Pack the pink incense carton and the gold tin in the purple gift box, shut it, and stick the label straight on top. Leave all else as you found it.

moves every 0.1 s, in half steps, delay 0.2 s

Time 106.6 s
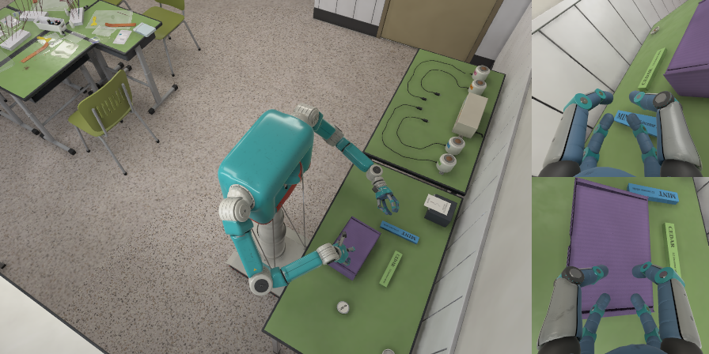C557 R575898402552579532529519406045t500470624i529500623m500529624r471500623e480865361 L636900453526514404404497473033t500524623i522500624m500478623r478500623e573875554

R515496480515498521500 L586518554488466551500t500491497i490500496m500510496r510500496e532476500
R510496487512500513500 L584518554486466550500t500499500i499500500m500501500r501500500e531480493
R504496495506500507500 L580518552487466549500t500501501i505500501m500496501r496500501e531480489
L574516547488470545500m500493503e535476488
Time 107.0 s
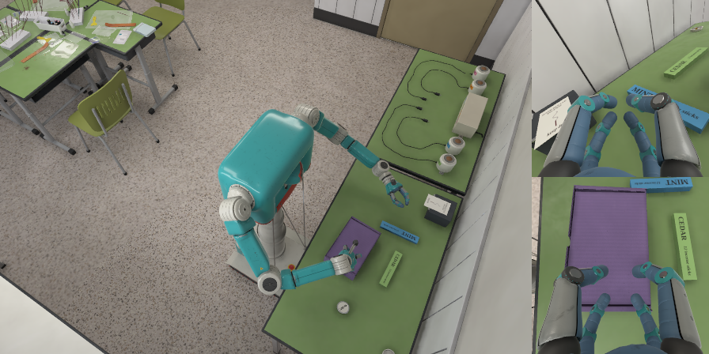C557 R579898397536582544525537411045t500470624i529500623m500529624r471500623e489860360 L656905465544518412422458453021t500519622i515500622m500484621r485500622e577871554

L563512541491474537500e531478487
L549510533492480531500i502500501m500498501r498500501e525482486
R498498499 L534506523493486523500e521486487
L524502516497490514500
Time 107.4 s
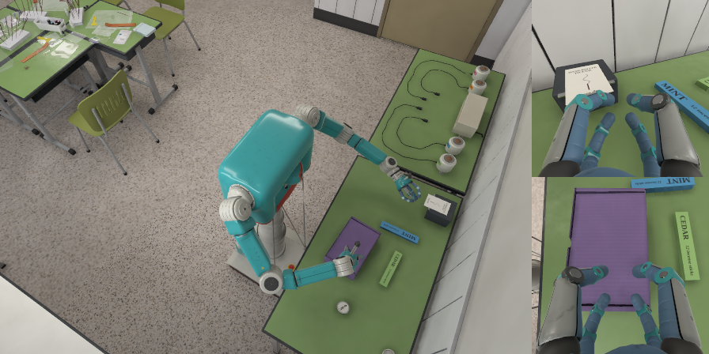C557 R580898396534582547524541412045t500470624i529500623m500529624r471500623e491859361 L674910477556528422456431443026t500520623i519500623m500481623r481500623e584867551

L511500509500494506500
hold
hold
hold
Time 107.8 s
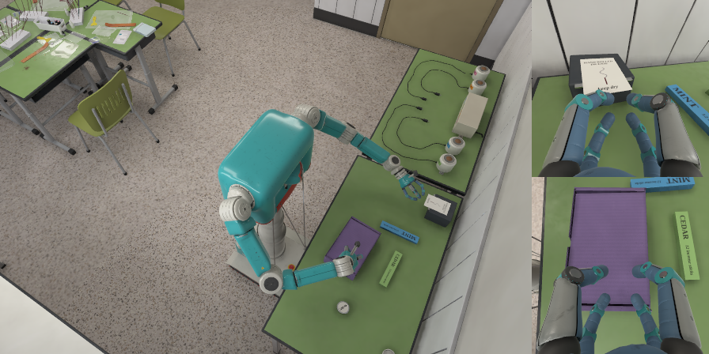C557 R580898396534582546523541412045t500470624i529500623m500529624r471500623e490859361 L678911479558532425466425443026t500520623i520500623m500480623r480500623e588864549

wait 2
L512502492
L525506482499498502500t500498500i498500500m500502500r502500500
L529504477t500497499i494500498m500506498r506500498
L528500479t500498500i498500500m500502500r502500500
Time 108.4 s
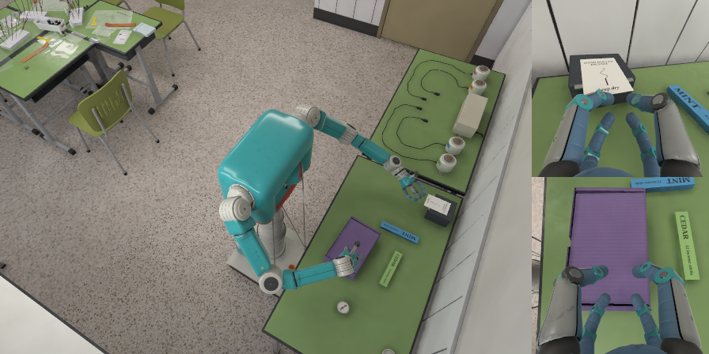C557 R580898396534582546523540412045t500470624i529500623m500529624r471500623e490859361 L680912478558532425466425442026t500520623i520500623m500480623r480500623e588864547

L526498483t500496498i493500497m500507497r507500497
L523496486t500498501i498500501m500502501r502500501
L515496491t500497501i497500501m500503501r503500501
Lt500498501i498500501m500502501r502500501
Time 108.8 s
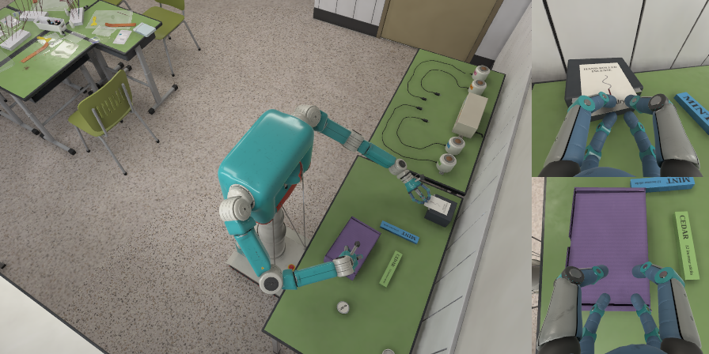C557 R580898396534582546523540412045t500470624i529500623m500529624r471500623e490859361 L686912474558532425467425442019t500517622i516500622m500484622r484500622e593862534

Lt500495500i495500500m500505500r504500500
Lt500495500i499500500m500505500r505500500
Lt500495500m500505500r505500500
Lt500495500m500505500r505500500
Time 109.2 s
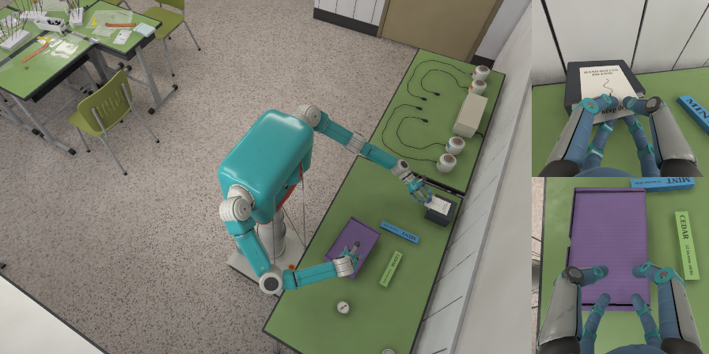C557 R580898396534582546523540412045t500470624i529500623m500529624r471500623e490859361 L688912473558532425467425442010t500512623i513500624m500489623r488500623e595859529

L499498502t500495500m500505500r506500500
Lt500499499i498500499m500503499r502500499
L500496500t500494496i490500495m500509494r510500494
L500492500t500489493i483500491m500516489r516500489
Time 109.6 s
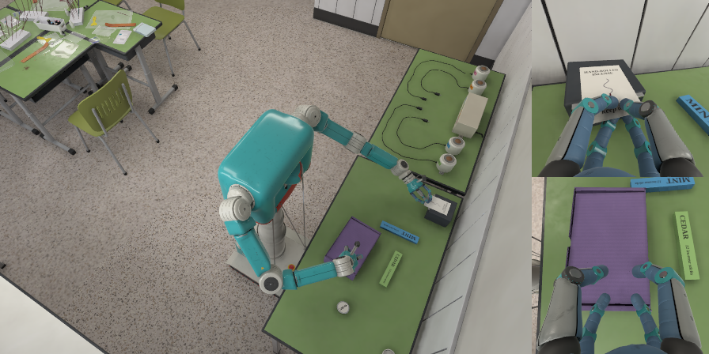C557 R580898396534582546523540412045t500470624i529500623m500529624r471500623e490859361 L688912473558532425467425442002t500508624i513500624m500493624r492500625e595859529

L500484500t500487492i481500489m500518487r519500487
L502474501t500492495i487500493m500513491r514500491
L502458501i491500495m500513492
L504444500t500491494i490500494m500515490r515500490
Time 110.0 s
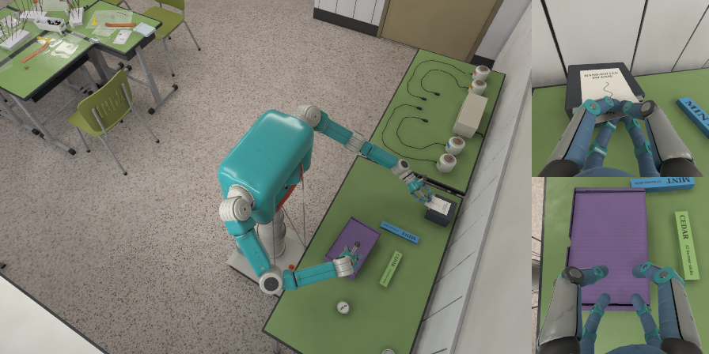C557 R580898396534582546523541412045t500470624i529500623m500529624r471500623e490859361 L688910473558532425467425442000t500506622i508500621m500494622r493500623e595859531

L506434496m500516490r516500490
L502430490t500493496i493500496m499514492r513500492
L480434479500502500500m499513492
L452450470m499514491
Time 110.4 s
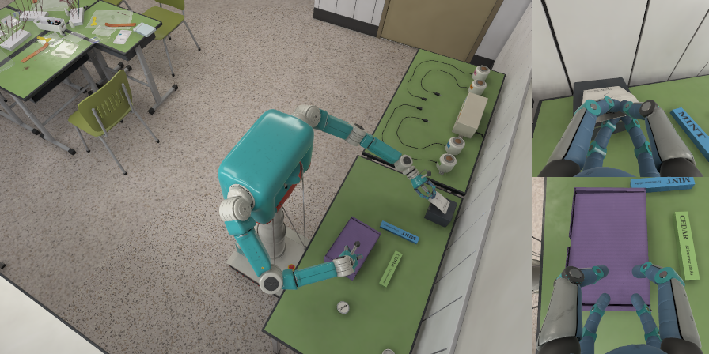C557 R580898396534582546523541412045t500470624i529500623m500529624r471500623e490859361 L690898472559532426467425442000t500506622i508500621m500494622r493500623e596857540

L421474461500502500500m499514491
L402492454500504500500
L395498451e513460527
L394500453m499514491e510470513
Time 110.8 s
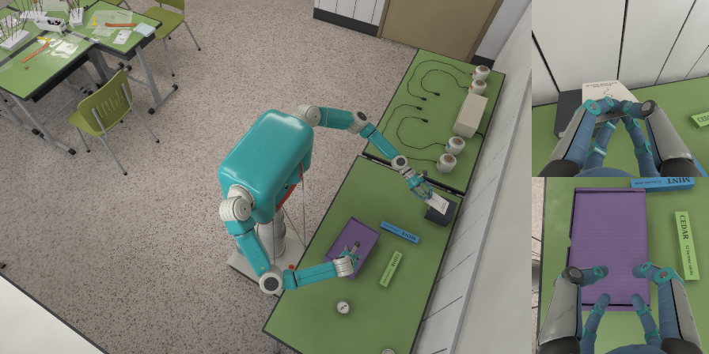C557 R580898396534582546523541412045t500470624i529500623m500529624r471500623e490859361 L677890465558532425467426442000t500506622i508500621m500494622r493500623e599849552

L394502453499504502500m498514491e510480502
L396500453m498514491e507490494
L398500454m498514491
L399498452500502500500t499493496m498514491
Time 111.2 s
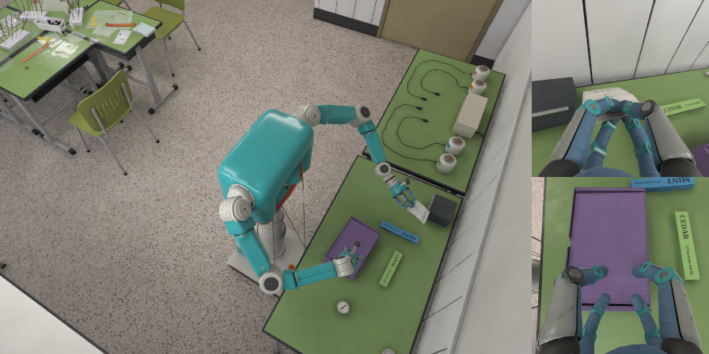C557 R580898396534582546523541412045t500470624i529500623m500529624r471500623e490859361 L655891454556532424466425443000t500506622i508500621m500494622r493500623e602841556

L396500453500504500500t499493496m498514491
L396498453t499493496i493500497m498515491
L398498454500504500500t499493496m498515491
L398500454t499493496m498515490
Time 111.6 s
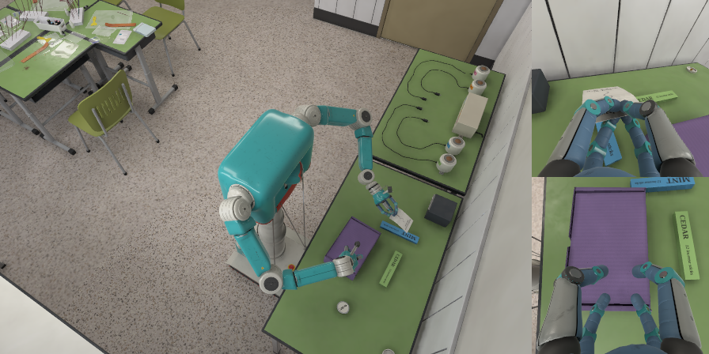C557 R580898396534582546523541412045t500470624i529500623m500529624r471500623e490859361 L633892444555532423465425444000t500506622i508500621m500494622r493500623e602843552

L398500454500502500500t499493496m498515490
L398500454500502500500t499493496i494500496m497515490e485542446
L398500454t499493496m497515490e482542443
L399498452498502499500t499492495i493500496m500513492e475546440
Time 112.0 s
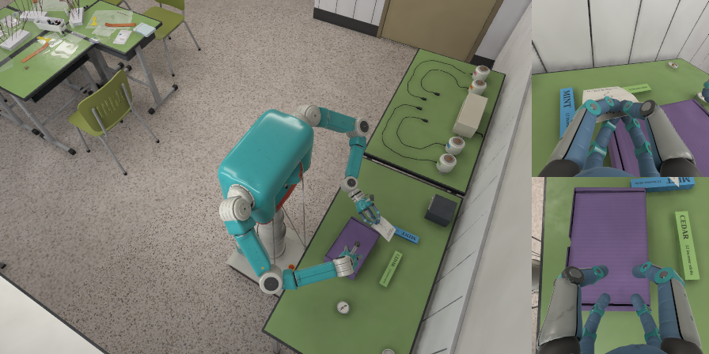C557 R580898396534582546523541412045t500470624i529500623m500529624r471500623e490859361 L613892435553532422464425444000t500507622i508500622m500494622r493500623e600851544

L401500456500502500500e468546440
L408500460500502500500e466540445
L429498469500502500500
L454498479
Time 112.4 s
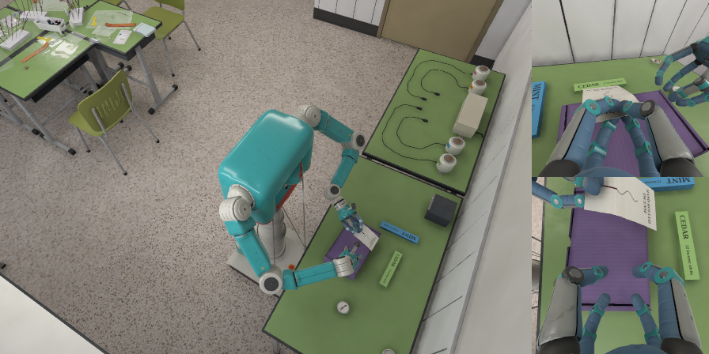C557 R580898396534582546523541412045t500470624i529500623m500529624r471500623e490859361 L591893425552532421463425445000t500506622i508500621m500494622r493500623e595861531

L478498491t499493496i494501497
hold
Lt499492495i494501497
hold
